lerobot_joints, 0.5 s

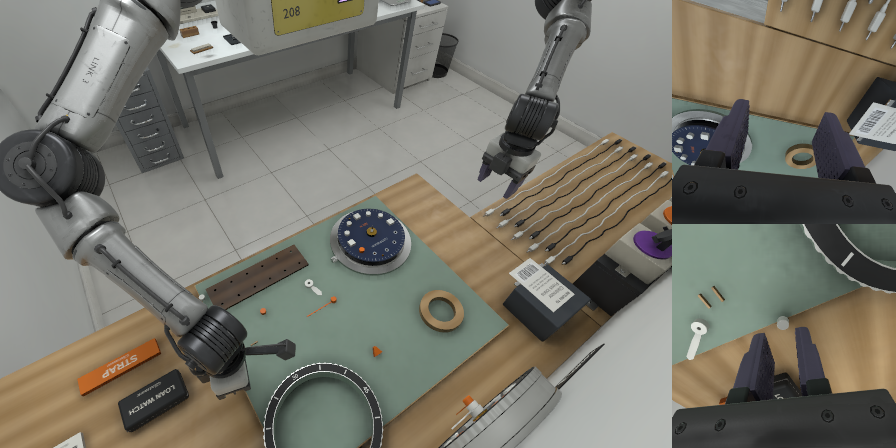R joints 39 55 -70 78 66 -62 -51, 469 -433 70, 0 0 -100, 97 -26 0, 23. L joints 73 49 -105 107 70 -68 -22, 450 247 191, 0 1 -100, 100 9 0, 60. Torso joints 569. Base. Camera 736 -409 756, -52 37 -77, 56 83 2
{"right_j1.pos": 38.9, "right_j2.pos": 54.5, "right_j3.pos": -69.8, "right_j4.pos": 77.8, "right_j5.pos": 66.2, "right_j6.pos": -62.2, "right_j7.pos": -51.1, "right_grip.pos": 25, "left_j1.pos": 72.6, "left_j2.pos": 49.3, "left_j3.pos": -104.8, "left_j4.pos": 107.2, "left_j5.pos": 69.6, "left_j6.pos": -67.8, "left_j7.pos": -21.6, "left_grip.pos": 64, "t1.pos": 568.7, "forward.pos": 0.0, "left.pos": 0.0, "turn_left.pos": 0.0}

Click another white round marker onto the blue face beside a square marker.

{"right_j1.pos": 37.2, "right_j2.pos": 51.0, "right_j3.pos": -70.1, "right_j4.pos": 71.7, "right_j5.pos": 65.6, "right_j6.pos": -59.0, "right_j7.pos": -53.4, "right_grip.pos": 25, "left_j1.pos": 72.6, "left_j2.pos": 49.3, "left_j3.pos": -104.8, "left_j4.pos": 107.2, "left_j5.pos": 69.6, "left_j6.pos": -67.8, "left_j7.pos": -21.6, "left_grip.pos": 64, "t1.pos": 568.7, "forward.pos": 0.0, "left.pos": 0.1, "turn_left.pos": 0.0}
